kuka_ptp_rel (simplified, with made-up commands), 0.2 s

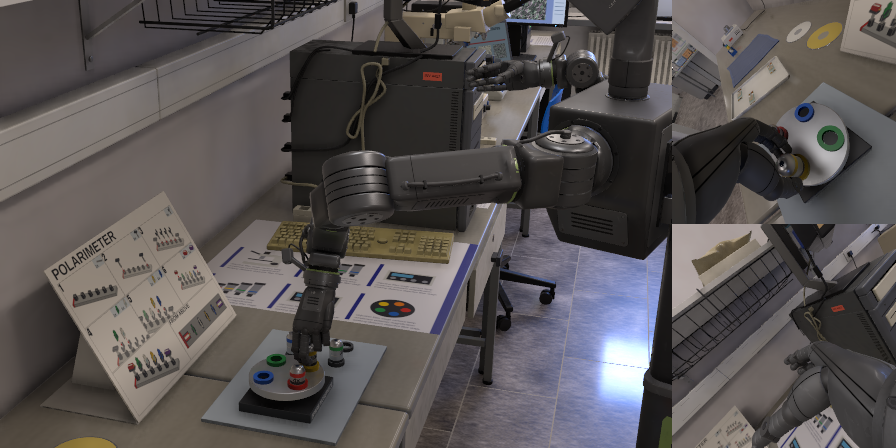R joints 7 42 33 139 69 -68 91, 443 -273 471, 48 86 -15, 87 -49 -6, 81, tips 13 -10 103, 18 89 104, 3 90 105, -11 90 102, -24 88 86. L joints 93 52 -127 102 74 -79 161, 449 334 94, 6 -19 -98, 28 -94 20, 31, tips 13 -18 105, 20 -61 105, 5 -62 105, -9 -34 55, -18 -33 50. Torso joints 780. Base. Camera -402 1450 871, 54 -76 -36, -81 -58 0

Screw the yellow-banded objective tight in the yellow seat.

R: PTP_REL {A1 -0.03, A2 -0.01, A3 0.06, A4 -0.02, A5 0.06, A6 0.00, A7 -0.05}
L: PTP_REL {A1 0.62, A2 -0.12, A3 -0.67, A4 -0.09, A5 0.76, A6 0.30, A7 0.64}
L: GRIP(30.9)
